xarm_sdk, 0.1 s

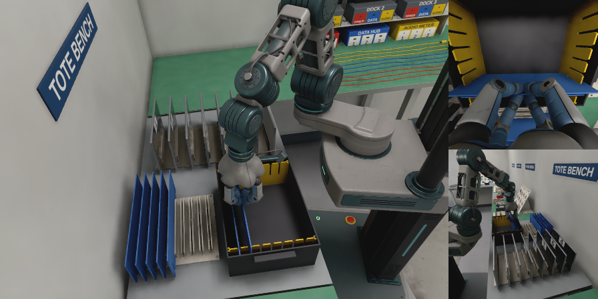R 406 227 131, 2 3 -100, 53 85 4, 5, tips 0 -12 156, 13 0 156, 0 12 157, -12 0 157. Base. Camera 347 710 795, 13 -70 -70, -99 -12 -7
arm.set_servo_cartesian([405.6, 226.9, 130.6, 177.9, 0.2, 148.3])
arm.set_gripper_position(27)
arm.move_thumb(0.0, -12.5, 156.4)
arm.move_index(12.6, 0.0, 156.4)
arm.move_middle(0.0, 11.6, 156.9)
arm.move_ring(-11.9, 0.0, 156.5)
base.move(0.0, 0.0, 0.0)

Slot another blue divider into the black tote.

arm.set_servo_cartesian([405.7, 227.2, 108.8, 177.7, 0.4, 148.2])
arm.set_gripper_position(0)
arm.move_thumb(0.0, -5.3, 152.7)
arm.move_index(-0.8, 0.0, 149.4)
arm.move_middle(0.0, -2.5, 149.0)
arm.move_ring(1.6, 0.0, 149.3)
